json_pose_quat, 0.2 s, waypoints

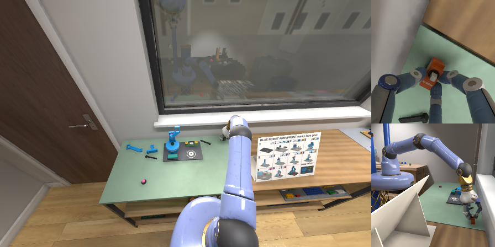R 698 -231 841, 25 4 -97, -97 6 -25, 17, tips 0 -19 149, 10 11 147, -11 12 148. Base. Camera 24 144 1624, 75 -6 -66, -8 -100 0
{"arm": {"position": [0.698, -0.231, 0.841], "rotation": [0.107, -0.681, 0.720, -0.073], "gripper": 0.017, "thumb": [0.000, -0.019, 0.149], "index": [0.010, 0.011, 0.147], "middle": [-0.011, 0.012, 0.148]}, "base": [0.000, 0.000, 0.000]}

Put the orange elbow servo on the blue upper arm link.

{"arm": {"position": [0.638, -0.226, 0.881], "rotation": [0.107, -0.681, 0.721, -0.073], "gripper": 0.003, "thumb": [0.000, 0.000, 0.140], "index": [0.005, 0.001, 0.144], "middle": [-0.007, 0.003, 0.145]}}
